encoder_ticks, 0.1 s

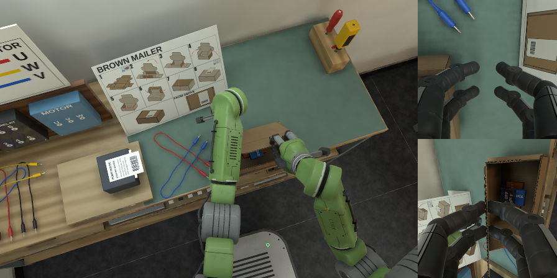R joints -21 -39 65 108 126 121 -27, 463 -108 228, 61 1 -79, -79 -1 -61, 0, tips 18 -7 146, 18 5 146, -18 6 145, -18 -7 145. L joints -20 17 48 39 138 112 -17, 629 21 103, 23 1 -97, 97 1 23, 20, tips 18 18 147, 18 -18 146, -18 -18 146, -18 18 147. Torso joints 770. Base. Camera 259 161 1092, 30 -8 -95, -26 -97 0
1808,1600,2792,3279,3482,3429,1738,0,18,-7,146,18,5,146,-18,6,145,-18,-7,145,1821,2237,2598,2497,3624,3324,1859,20,18,18,147,18,-18,146,-18,-18,146,-18,18,147,770,0,0,2048

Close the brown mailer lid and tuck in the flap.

1796,1591,2728,3338,3509,3348,1795,0,18,22,126,18,-35,114,-18,-33,116,-18,32,117,1758,2296,2525,2480,3633,3260,1957,20,18,18,147,18,-17,146,-18,-18,146,-18,18,147,770,0,0,2048
